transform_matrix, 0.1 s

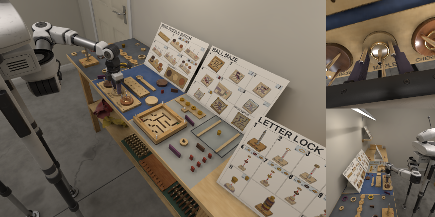R 563 48 39, 0 0 -100, -1 -100 0, 48. Base. Camera 181 -800 696, 49 57 -66, 78 -63 4
matrix: 1.000 -0.008 0.001 0.563 -0.008 -1.000 -0.002 0.048 0.001 0.002 -1.000 0.039; gripper: 0.048
base: 0.000 0.000 0.000

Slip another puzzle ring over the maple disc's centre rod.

matrix: 1.000 -0.007 0.000 0.563 -0.007 -1.000 0.000 0.048 0.000 0.000 -1.000 0.038; gripper: 0.053
